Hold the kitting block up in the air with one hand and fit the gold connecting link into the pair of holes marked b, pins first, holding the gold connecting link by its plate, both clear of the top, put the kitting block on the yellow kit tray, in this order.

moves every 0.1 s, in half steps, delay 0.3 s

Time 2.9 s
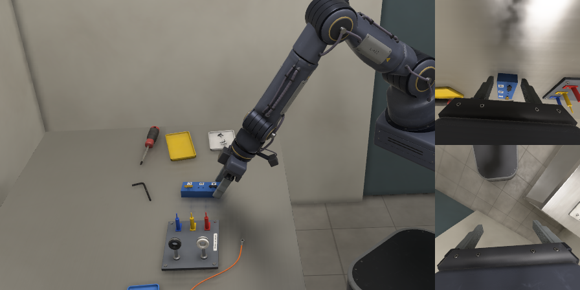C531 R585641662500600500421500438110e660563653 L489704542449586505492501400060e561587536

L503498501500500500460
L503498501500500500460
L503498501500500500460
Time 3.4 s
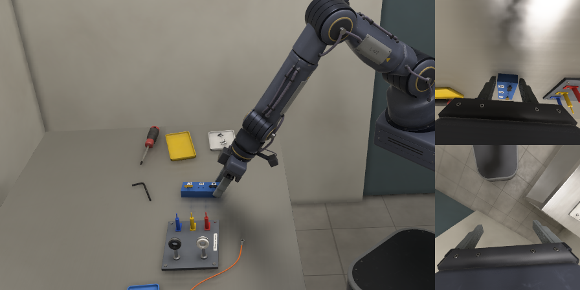C531 R584641662500600500421500438110e660563653 L489704542449586505492500400043e561587537

L503498501500500500490
hold
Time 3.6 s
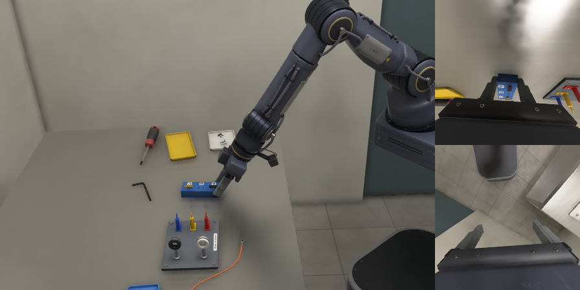C531 R584641662500600500421500438110e660563653 L489704542449586505492501400043e561587537

hold
hold
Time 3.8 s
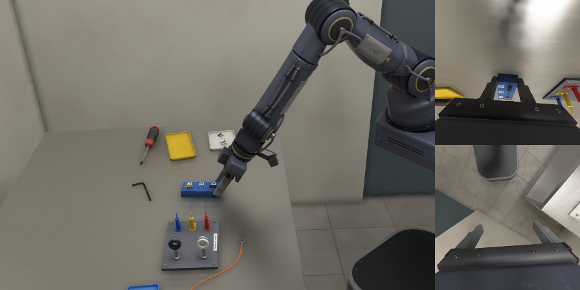C531 R584641662500600500421500438110e660563653 L489704542449586505492501400043e561587537

hold
hold
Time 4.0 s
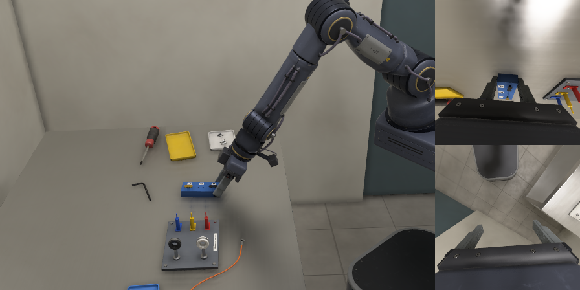C531 R584641662500600500421500438110e660563653 L489704542449586505492501400043e561587537

hold
L504496499
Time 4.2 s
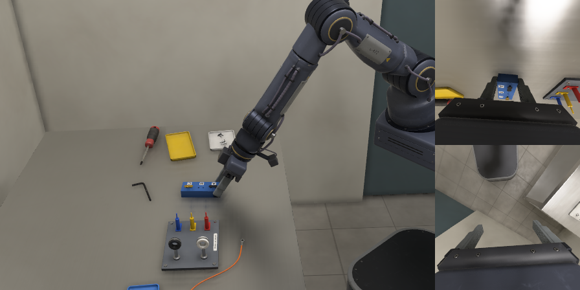C531 R584641662500600500421500438110e660563653 L489704542449586505492501400043e561587537

hold
hold
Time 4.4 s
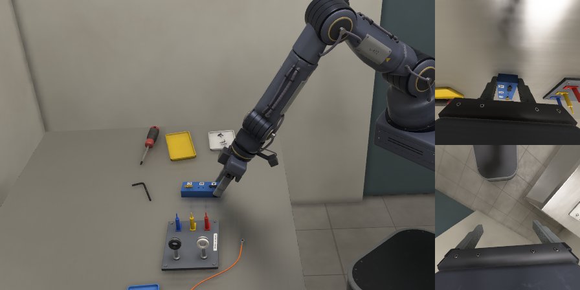C531 R584641662500600500421500438110e660563653 L489704542449586505492501400043e561587537

hold
R493504490504488502460 L503470501
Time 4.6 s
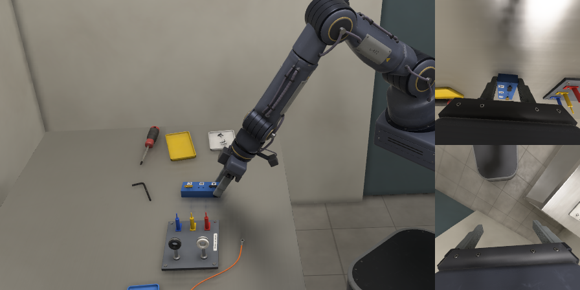C531 R584641662500600500421500438110e660564653 L489704542449586505492501400043e561587537

R481510479507472503460 L504442502498504501500
R467516467511458505460 L510420515496518501500
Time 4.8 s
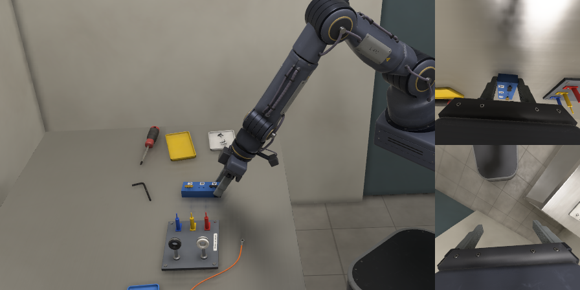C531 R584641662500600500421500438110e660563653 L489704542449586505492501400043e561587537

R458518463513450505500 L518420529491532501500
R453520460516446506460 L522440543487546502500
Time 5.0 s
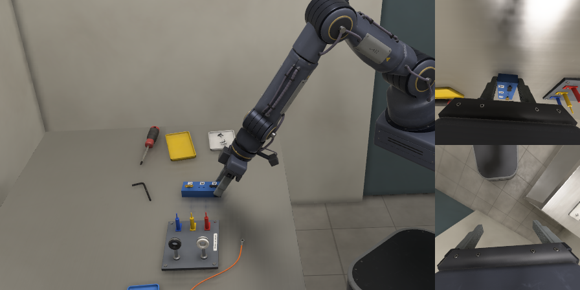C531 R583642661499600502425501434110e659564652 L489701542449586505492500400043e563582540

R452520458516446506460 L525468551486554500500
R454520459515446507460 L528484551486556500500
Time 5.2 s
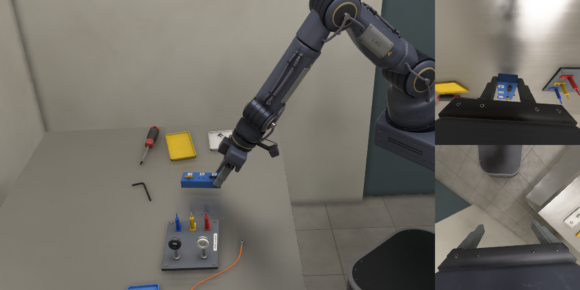C531 R579644657497600505437502422090e656565650 L491692544449586507483498401043e567576543

R453520457513446508462 L528484551485554503500
R453520457514444510500 L530484554486556505500
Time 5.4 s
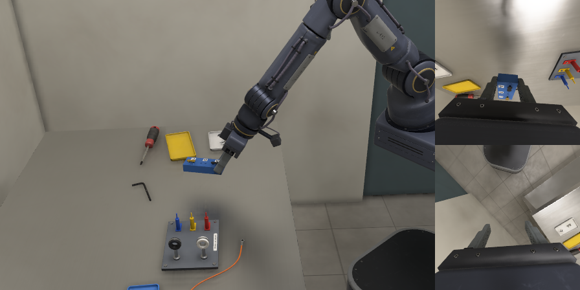C531 R574646653494599510454507412070e652567647 L493687549451586511466493406043e570574544

R452520458512446511500 L527486554486556505500
R450520456512444511500 L529484556487558506500
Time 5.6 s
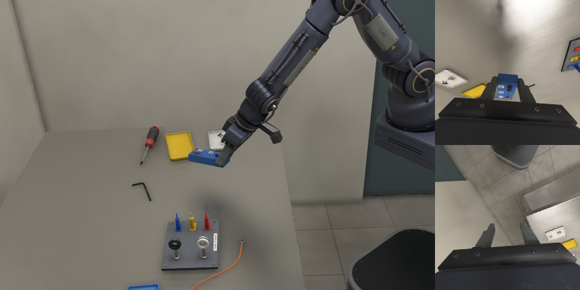C531 R568649649489598514472510405042e649569646 L496686554454587517447488416043e572572544

R449520455511444512500 L529484556486558507500
R450520452509444513500 L529484553487558509500
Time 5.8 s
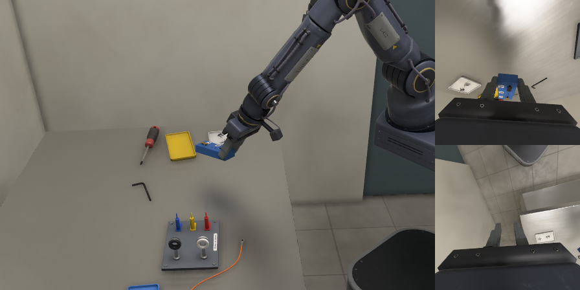C531 R563651644483597516491515401025e647571644 L498685560456588521432483429043e573571543

R451518454507446514500 L529484553488556508500
R451518454506446515500 L529484553490556510500
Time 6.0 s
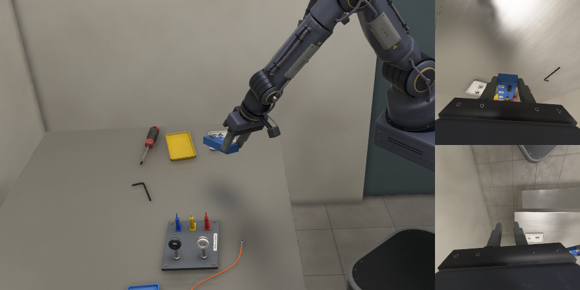C531 R558653640477596516511519402025e644573643 L501683566460588526419478446043e574570543

R453520452506446515500 L529484553490556510500
R453520452504444517500 L531486552489556512500
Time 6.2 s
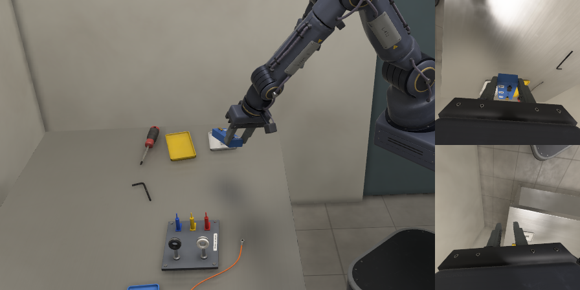C531 R551656633467594513534524409025e642575643 L505682573464588530409473470043e575570543

R452520451504444517500 L529484553491556511500
R453520452503448515500 L528484551492556513500
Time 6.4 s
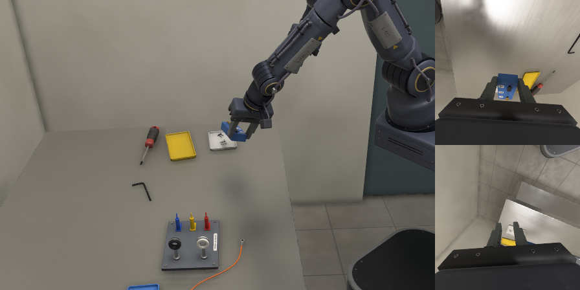C531 R545658629461592507549528418025e640577644 L507680578468588534405469491043e576569543

R452524451503448515500 L527484550492554513500
R450536456502456513500 L524488539495544511500
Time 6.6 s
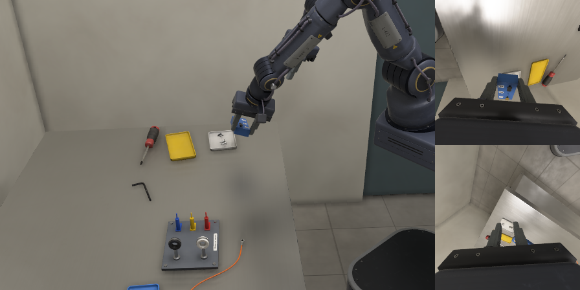C531 R541660625456590502560531426025e637581646 L510680582470588536406466506043e577569543

R452546465501468512500 L518490529497530507500
R460548474500482507500 L510494515498516504500
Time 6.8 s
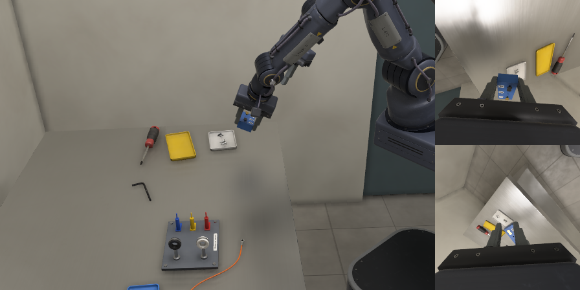C531 R536663619452588494572535440025e633586648 L512678588474588539411462527043e577569543

R473538485499492503500
R488520494
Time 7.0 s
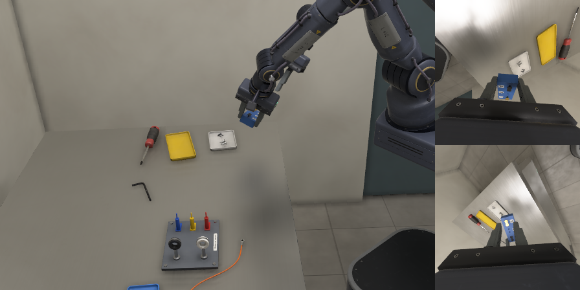C531 R530667615450586487578539451025e629593648 L514677592477588540418460540043e577569543

L503498498502500499500
hold
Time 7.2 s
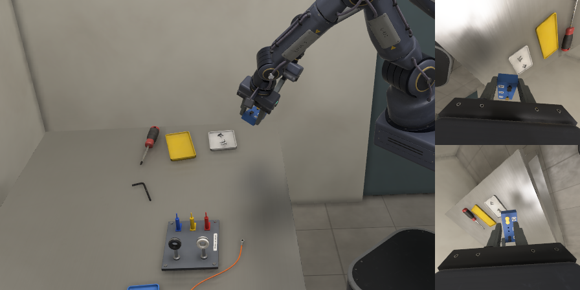C531 R526672613449585485580540456025e626598647 L515677593477589540420459544043e577569543

hold
hold
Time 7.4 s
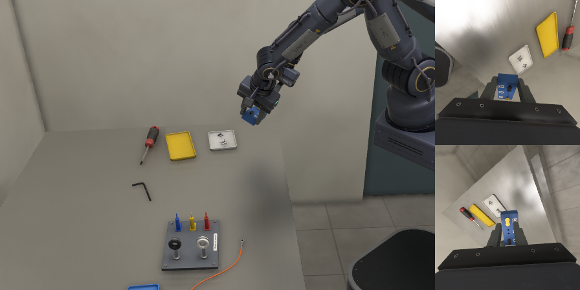C531 R525674612449585484580540456025e625599647 L515677593478589541420460544043e577569543

hold
R504498499
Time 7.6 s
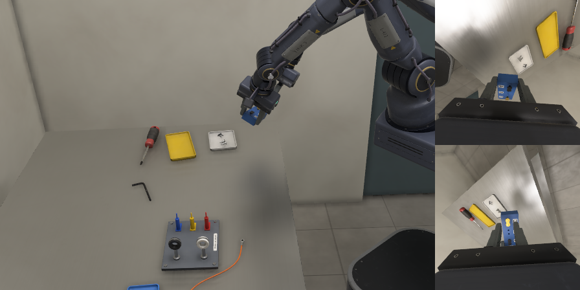C531 R525674612449585484580540456025e625599647 L515677593478589541420460544043e577569543

R506496498
L503496501
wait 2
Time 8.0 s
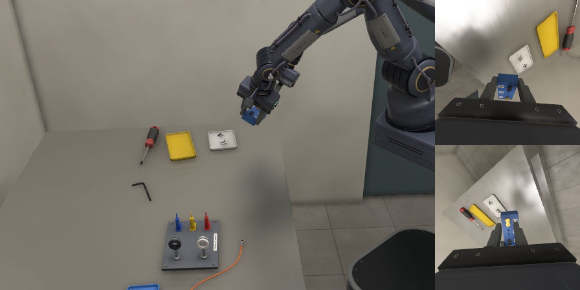C531 R525674612449585484580540456025e625598647 L515677593478589541420460544043e577569543

hold
R494510499501500502494
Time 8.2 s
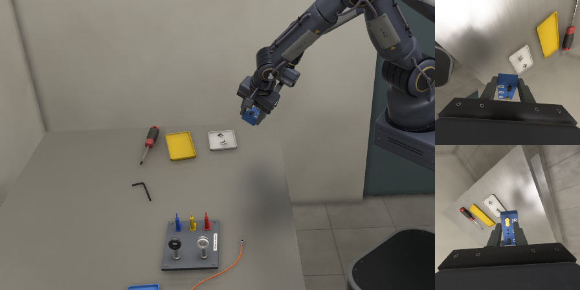C531 R525674612449584484580540456025e625598647 L515677593478589541420460544043e577569543

R487522495504502502500
R487524495
R489516495
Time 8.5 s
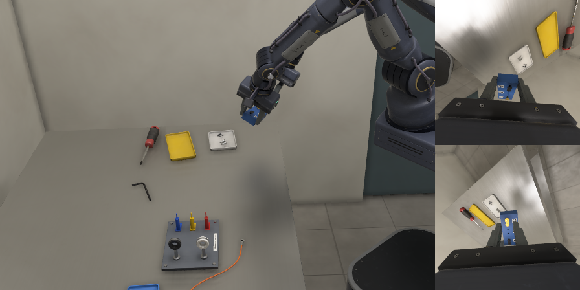C531 R525674612449584484580540456025e625599647 L515677593478589541420460544043e577569543

hold
hold
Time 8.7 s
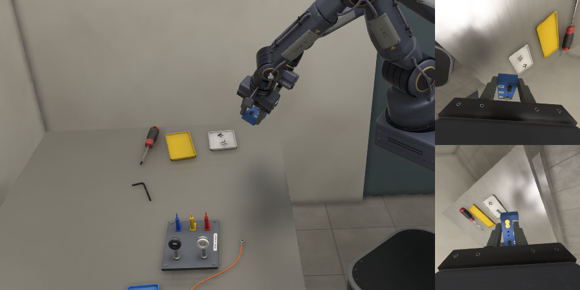C531 R523677611448584486580541456025e623601644 L515677593478589541420460544043e577569543

hold
R503498501500500500481
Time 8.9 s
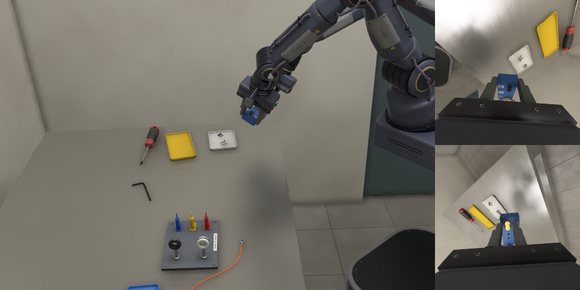C531 R522679611448584486580542456019e623603644 L515677593478589541420460544043e577569543

hold
hold
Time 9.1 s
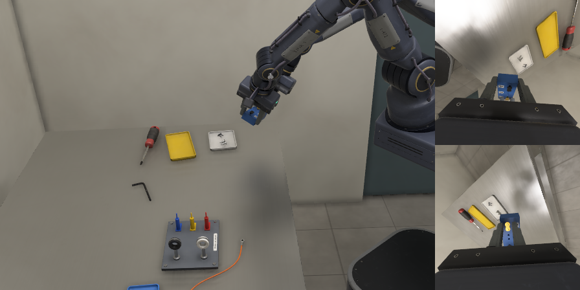C531 R522678611448584486580542456019e623603644 L515677593478589541420460544043e577569543

hold
hold
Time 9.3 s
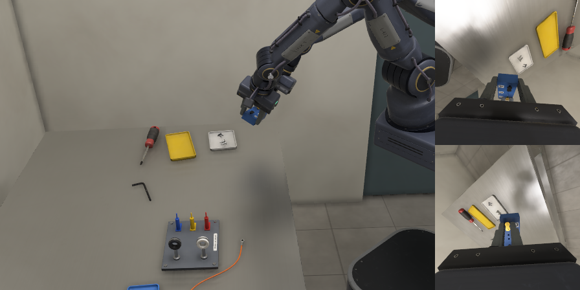C531 R522678611448584486580542456010e623603644 L515677593478589541420460544043e577569543

hold
R504494499
R507490500
R510486500
R512484499
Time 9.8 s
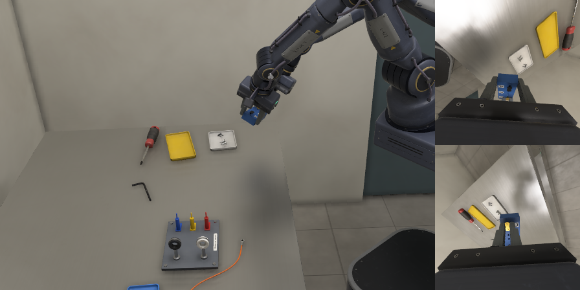C531 R522678611448584486580541456010e623603644 L515677593478589541420460544043e577569543

R510484500
R509486499
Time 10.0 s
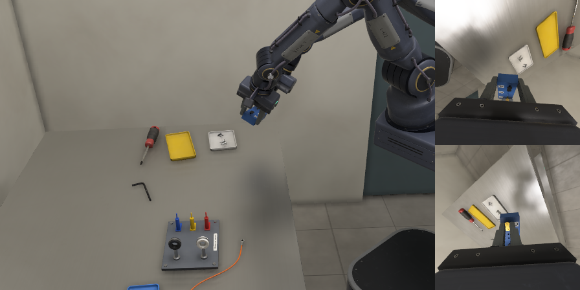C531 R523677611448584486580542456010e623601644 L515677593478589541420460544043e577569543

R506486491
R500486483
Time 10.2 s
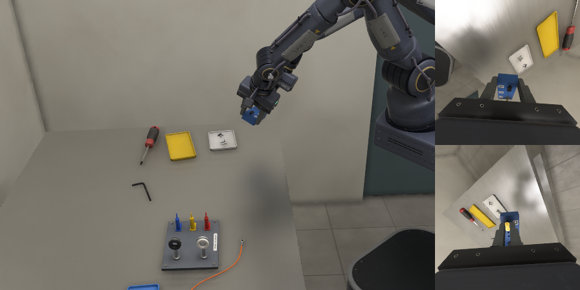C531 R524676611448584486580542456010e624600645 L515677593478589541420460544043e577569543

R495488475501500502500
R491492470
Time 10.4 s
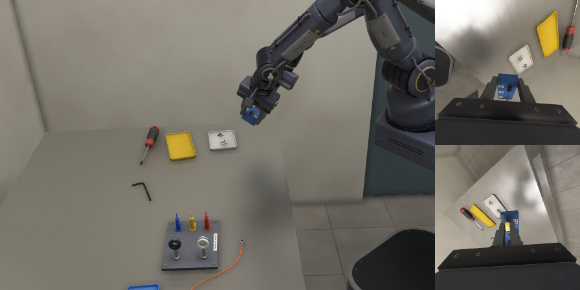C531 R524674611448584486580541456010e624599645 L515677593478589541420460544043e577569543

R489494474
R492498478
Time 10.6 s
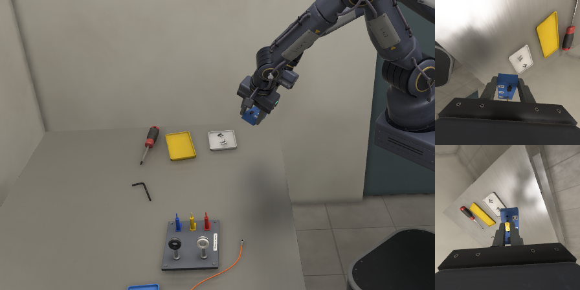C531 R523673608448584486580542456010e624599643 L515677593478589541420460544043e577569543

R496500488501500502500
R499500496
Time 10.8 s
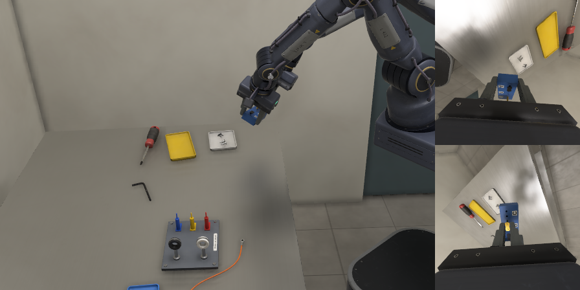C531 R522673605448584487579542456010e623601640 L515677593478589541420460544043e577569543

hold
hold
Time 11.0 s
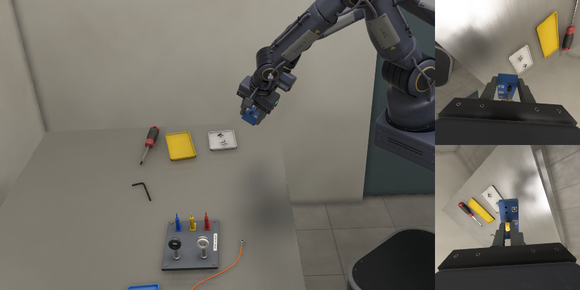C531 R521673604447584487579543456010e623601638 L515677593478589541420460544043e577569543

hold
R502500499499502503500
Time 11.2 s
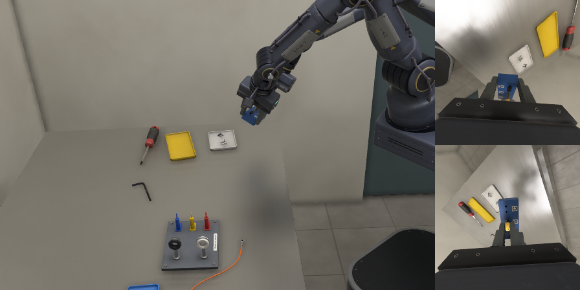C531 R521673604447584487579543456010e623602638 L515677593478589541420460544043e577569543

R502502499
R500502500
R500502500
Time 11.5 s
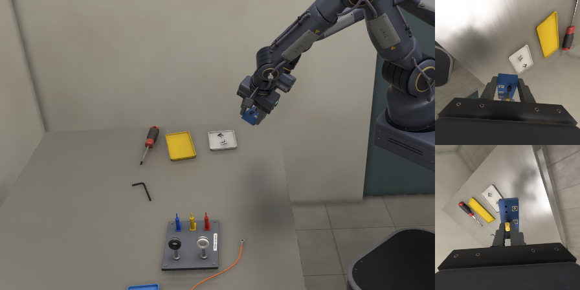C531 R521674604447584487578543456010e623602638 L515677593478589541420460544043e577569543

R500504500
R500504500
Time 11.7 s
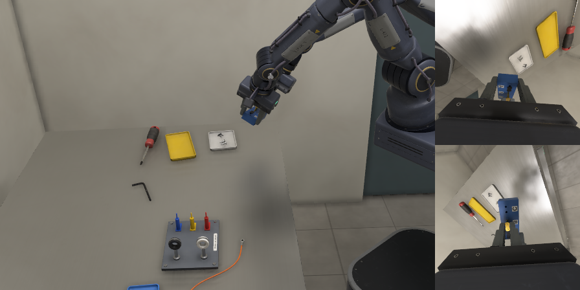C531 R520674604446583487578543456010e622602638 L515677593478589541420460544043e577569543

hold
hold
